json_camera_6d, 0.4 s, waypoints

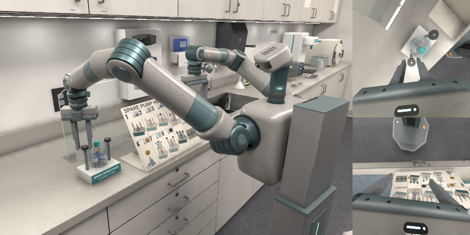R 85 -48 1266, 0 94 34, -78 21 -59, 128. L -371 115 1044, 0 94 33, 100 -3 8, 37. Base. Camera 615, 0 -94 -34
{"right": {"position": [0.085, -0.048, 1.266], "rotation": [0.625, 0.262, -0.736, -0.781, 0.210, -0.588], "gripper": 0.128}, "left": {"position": [-0.371, 0.115, 1.044], "rotation": [-0.090, -0.331, 0.939, 0.996, -0.034, 0.084], "gripper": 0.037}, "base": [0.000, 0.000, 0.000]}

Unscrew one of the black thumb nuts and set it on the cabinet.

{"right": {"position": [0.085, -0.048, 1.266], "rotation": [0.625, 0.263, -0.735, -0.781, 0.209, -0.589], "gripper": 0.128}, "left": {"position": [-0.371, 0.115, 1.044], "rotation": [0.363, -0.312, 0.878, 0.932, 0.121, -0.343], "gripper": 0.037}, "base": [0.000, 0.000, 0.000]}
